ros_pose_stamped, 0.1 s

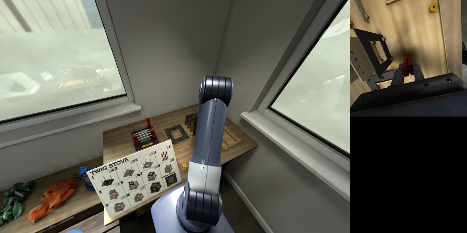R 426 -284 120, 0 -10 -99, -100 -1 0, 24. Base. Camera 16 117 813, 66 -31 -69, -43 -90 0
pose: {position: {x: 0.4260, y: -0.2841, z: 0.1201}, orientation: {x: 0.711, y: -0.702, z: 0.035, w: 0.036}}
gripper: {position: 0.0239}
base: {forward: 0.0000, left: 0.0000, turn_left: 0.000}

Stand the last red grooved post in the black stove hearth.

pose: {position: {x: 0.4277, y: -0.2805, z: 0.1534}, orientation: {x: 0.714, y: -0.698, z: 0.035, w: 0.036}}
gripper: {position: 0.0000}
